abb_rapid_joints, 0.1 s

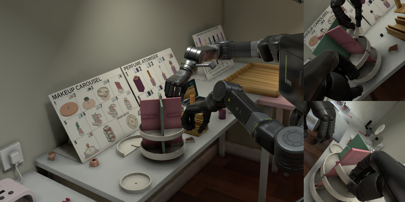R joints 69 61 -64 117 72 -48 11, 488 -162 974, 21 18 -96, 69 67 27, 1, tips 15 37 124, 21 53 125, 4 52 124, -12 53 122, -28 51 110. L joints 71 36 -71 118 54 -61 28, 446 3 938, 13 -12 -98, -60 78 -17, 18, tips 15 -30 124, 21 -63 125, 4 -63 125, -12 -63 121, -28 -66 110. Torso joints 270. Base. Camera 708 1151 1524, -8 -92 -37, -99 11 -6
T_ROB_R: MoveAbsJ [69.4,61.5,-63.6,117.4,72.3,-47.6,11.3], vmax, fine, tool0;
T_ROB_R: g_MoveTo 0.6;
T_ROB_R: Set_thumb [15.3,37.2,123.8];
T_ROB_R: Set_index [21.3,53.2,125.2];
T_ROB_R: Set_middle [4.1,52.3,123.9];
T_ROB_R: Set_ring [-12.0,52.6,121.9];
T_ROB_R: Set_little [-27.7,50.6,109.5];
T_ROB_L: MoveAbsJ [71.4,36.4,-71.2,118.1,54.5,-60.7,27.8], vmax, fine, tool0;
T_ROB_L: g_MoveTo 17.9;
T_ROB_L: Set_thumb [15.1,-30.0,124.1];
T_ROB_L: Set_index [20.6,-62.9,125.1];
T_ROB_L: Set_middle [3.7,-62.9,125.1];
T_ROB_L: Set_ring [-12.2,-63.3,121.4];
T_ROB_L: Set_little [-27.9,-66.0,109.7];
Set_torso [270.0];
Set_base [0.0,0.0,0.0];

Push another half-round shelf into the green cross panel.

T_ROB_R: MoveAbsJ [68.6,61.8,-63.6,118.1,70.7,-46.5,11.8], vmax, fine, tool0;
T_ROB_R: g_MoveTo 0.0;
T_ROB_R: Set_thumb [13.6,52.4,118.0];
T_ROB_R: Set_index [20.1,41.3,120.1];
T_ROB_R: Set_middle [4.3,49.5,122.3];
T_ROB_R: Set_ring [-12.0,49.4,120.0];
T_ROB_R: Set_little [-27.6,50.5,109.5];
T_ROB_L: g_MoveTo 18.6;
T_ROB_L: Set_thumb [15.0,-29.3,124.1];
T_ROB_L: Set_index [20.7,-62.8,125.1];
T_ROB_L: Set_middle [3.8,-62.4,125.1];
T_ROB_L: Set_ring [-12.1,-63.3,121.4];
T_ROB_L: Set_little [-27.8,-66.1,109.6];
Set_base [-0.1,-0.2,0.0];
